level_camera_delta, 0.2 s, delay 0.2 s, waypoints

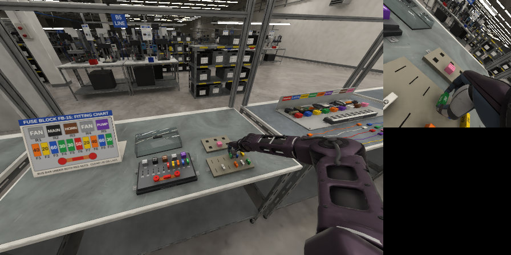R 224 553 505, 0 100 -1, -26 1 97, 13, tips 13 21 104, 12 56 105, 6 37 59, -8 33 53, -18 33 48. Base. Head -14 35. Camera 598, 0 58 81, 100 0 0

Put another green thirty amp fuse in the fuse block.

R465446491500500500487t503529489i506471487m500500496r500500498l501501499 B500500500 E499500
